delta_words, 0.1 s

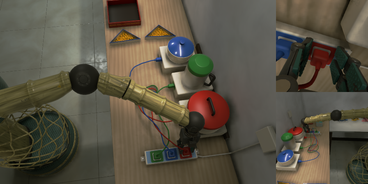R 250 1028 182, 3 96 -29, 99 1 12, 48. Camera 1092, 1 90 43, 100 -1 0

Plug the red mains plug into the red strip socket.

R left 1 up 11 away 3 tipaway 0 open 1
